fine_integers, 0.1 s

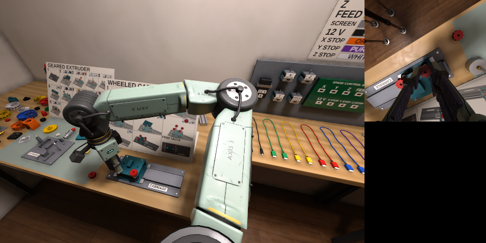R 448 314 76, -1 0 -100, 50 86 0, 22. Base. Camera 237 21 521, 73 18 -65, 24 -97 0
44809,31354,7649,-8172,-30288,44,2195,0,0,0

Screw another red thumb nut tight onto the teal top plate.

44932,31281,7598,-15226,-27455,146,1628,10,5,-2
